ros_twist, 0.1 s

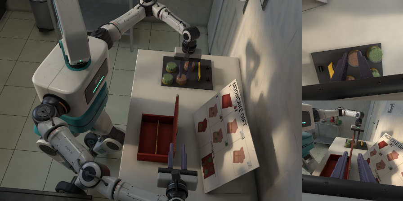R 554 -180 275, -25 93 -26, 97 26 0, 30. L 450 351 84, 1 -8 -100, -96 -27 1, 26. Base. Camera 613 -733 1256, -18 58 -79, 94 34 4

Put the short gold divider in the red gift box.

right_twist: {linear: {x: 0.000, y: 0.000, z: 0.000}, angular: {x: 0.00, y: 0.00, z: 0.00}}
right_gripper: {position: 0.030}
left_twist: {linear: {x: 0.134, y: 0.208, z: -0.010}, angular: {x: -0.05, y: 0.00, z: 0.00}}
left_gripper: {position: 0.026}
cmd_vel: {linear: {x: 0.000, y: 0.000}, angular: {z: 0.00}}
